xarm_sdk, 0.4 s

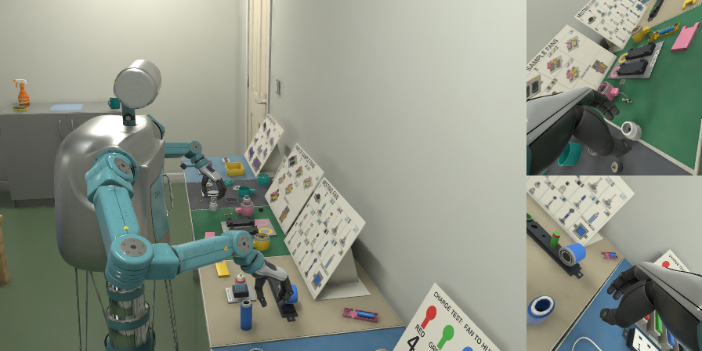R 482 -301 133, 0 0 -100, 97 26 0, 28, tips 16 25 124, 24 68 125, 6 68 125. L 237 627 68, 0 0 -100, -94 34 0, 51, tips 15 -14 124, 23 -80 125, 6 -80 125. Base. Camera 440 -1494 920, 1 94 -34, 100 0 2
right.set_servo_cartesian([482.3, -300.8, 132.6, -180.0, 0.2, 105.2])
right.set_gripper_position(247)
right.move_thumb(15.5, 25.4, 124.0)
right.move_index(24.0, 68.5, 125.3)
right.move_middle(6.3, 68.2, 125.0)
left.set_servo_cartesian([236.6, 627.0, 67.9, 179.8, 0.1, -110.0])
left.set_gripper_position(448)
left.move_thumb(15.0, -14.2, 124.3)
left.move_index(23.4, -79.8, 125.3)
left.move_middle(6.3, -79.7, 125.3)
base.move(0.0, 0.0, 0.0)

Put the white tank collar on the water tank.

right.set_servo_cartesian([482.5, -300.8, 132.7, -180.0, 0.2, 105.2])
right.set_gripper_position(251)
right.move_thumb(15.5, 24.8, 124.0)
right.move_index(24.0, 68.8, 125.2)
right.move_middle(6.3, 68.1, 125.0)
left.set_servo_cartesian([238.8, 622.1, 25.1, 180.2, 0.0, -110.0])
left.set_gripper_position(449)
left.move_thumb(14.8, -14.1, 124.3)
left.move_index(23.4, -79.7, 125.3)
left.move_middle(6.3, -79.5, 125.2)
